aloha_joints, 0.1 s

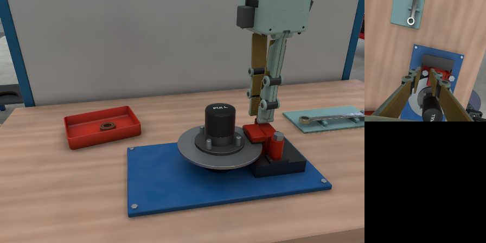R joints 40 46 88 0 46 -135, 695 -560 111, 0 0 -100, -100 -8 0, 28. Torso joints 145. Camera 144 -305 372, 89 -14 -44, -16 -99 -3
[0.700, 0.801, 1.534, 0.000, 0.805, -2.348, 0.16, 0.145]

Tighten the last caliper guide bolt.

[0.700, 0.801, 1.535, 0.000, 0.805, -2.347, 0.00, 0.145]
